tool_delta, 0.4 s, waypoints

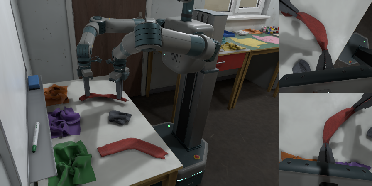R -275 643 1101, 0 100 0, 43 0 -90, 3. L -86 646 1089, 0 100 0, 51 0 86, 3. Base. Camera 1469, 2 49 87, 100 -5 0

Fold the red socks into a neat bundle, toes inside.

R500527428500500500498 L478486428500500500498 B500500500
